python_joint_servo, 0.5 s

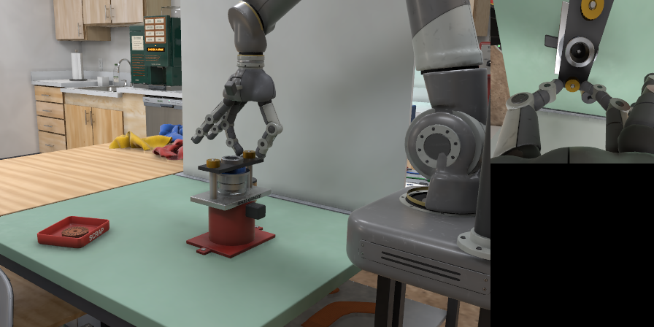R joints -1 7 -2 114 -18 69 -32, 505 -10 206, 0 0 -100, 98 20 0, 33, tips 0 -30 176, 30 124 157, 0 27 178, -30 125 157. Torso joints 689. Camera -218 831 415, 64 -74 -22, -75 -66 1
arm.servo_j([-0.010, 0.126, -0.038, 1.993, -0.319, 1.198, -0.558])
arm.gripper.move(0.033)
arm.move_thumb(0.000, -0.030, 0.176)
arm.move_index(0.030, 0.124, 0.157)
arm.move_middle(0.000, 0.027, 0.178)
arm.move_ring(-0.030, 0.125, 0.157)
torso.move(0.689)

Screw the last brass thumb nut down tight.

arm.servo_j([0.048, 0.126, 0.026, 1.994, -0.330, 1.195, -1.405])
arm.gripper.move(0.022)
arm.move_thumb(0.000, -0.024, 0.176)
arm.move_middle(0.000, 0.020, 0.178)
